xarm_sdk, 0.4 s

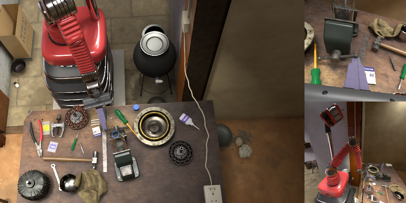R 537 198 522, 78 16 -61, 21 -98 0, 0. Camera 1073 425 2101, -39 0 -92, 6 100 -2
arm.set_servo_cartesian([537.2, 197.8, 522.2, 179.8, -52.7, 12.1])
arm.set_gripper_position(0)

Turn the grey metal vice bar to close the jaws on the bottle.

arm.set_servo_cartesian([535.2, 228.1, 559.7, 179.7, -53.3, 12.0])
